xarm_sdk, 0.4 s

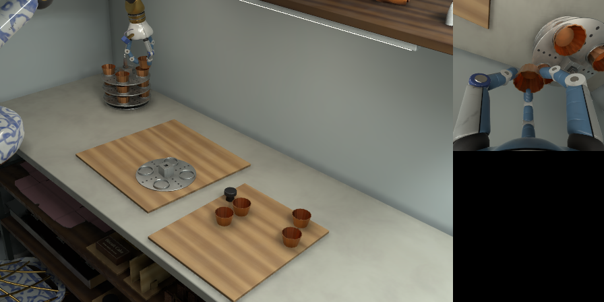R 701 -40 194, 15 -3 -99, 18 98 0, 42, tips 0 -29 146, 26 15 146, -25 14 146. Base. Camera -456 -1551 917, 63 59 -50, 70 -71 4
arm.set_servo_cartesian([700.8, -39.5, 194.0, 179.9, 9.0, 169.5])
arm.set_gripper_position(253)
arm.move_thumb(0.0, -28.9, 145.9)
arm.move_index(25.8, 14.5, 145.6)
arm.move_middle(-25.2, 14.1, 146.0)
base.move(0.0, 0.0, 0.0)

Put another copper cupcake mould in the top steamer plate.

arm.set_servo_cartesian([732.5, 52.7, 194.1, 180.1, 9.2, 174.1])
arm.set_gripper_position(165)
arm.move_thumb(0.0, -19.7, 142.7)
arm.move_index(13.3, 6.5, 140.5)
arm.move_middle(-14.2, 8.4, 142.1)
base.move(0.0, 0.1, 0.0)
